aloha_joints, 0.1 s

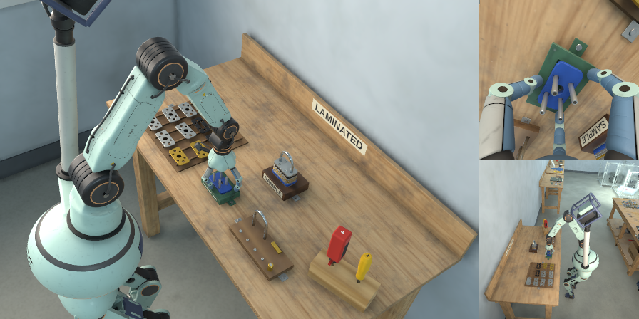R joints -13 20 125 -4 27 4, 362 91 35, 0 0 -100, 98 21 0, 85, tips 0 -38 146, 49 28 147, -49 29 147. Torso joints 268. Base. Camera -16 -995 1317, 26 65 -71, 94 -33 5
[-0.232, 0.354, 2.179, -0.066, 0.469, 0.077, 0.60, 0.000, -0.038, 0.146, 0.049, 0.028, 0.147, -0.049, 0.029, 0.147, 0.268, 0.000, 0.000, 0.000]

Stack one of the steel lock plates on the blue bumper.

[-0.233, 0.339, 2.180, -0.065, 0.483, 0.077, 0.59, 0.000, -0.038, 0.146, 0.049, 0.029, 0.147, -0.049, 0.029, 0.147, 0.268, 0.000, 0.000, 0.000]
